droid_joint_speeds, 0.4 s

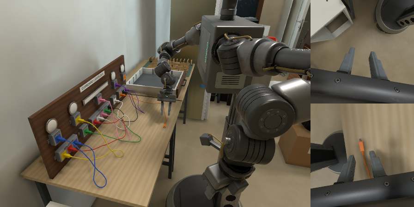R joints 54 41 -99 127 -45 -37 70, 304 -121 900, 6 44 -90, 99 -14 -1, 32. L joints 67 124 -83 122 -66 17 29, 160 589 1102, 13 -22 -97, -88 -48 0, 32. Torso joints 886. Base. Camera 297 962 1572, 6 -87 -49, -100 -6 0

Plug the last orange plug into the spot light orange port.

[-0.01, -0.01, -0.02, -0.01, 0.04, -0.02, -0.03, 0.71, 0.00, 0.00, 0.00, -0.01, 0.00, 0.00, 0.00, 0.71, 0.000, 0.000, 0.000, 0.000]
